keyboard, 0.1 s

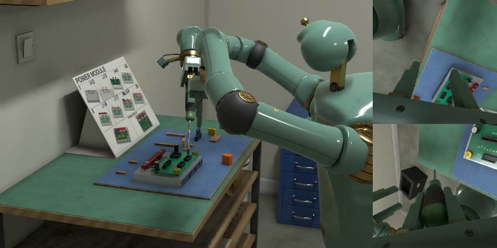R 13 448 1723, -1 78 -62, -12 62 78, 29. L 67 462 1562, -1 100 8, -99 -3 15, 48. Camera 702, 0 29 96, 100 -1 0

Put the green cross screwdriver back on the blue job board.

R> d8 f7 s14 k4 e1 l1 x10 L> d1 r1 w4 q1 x1
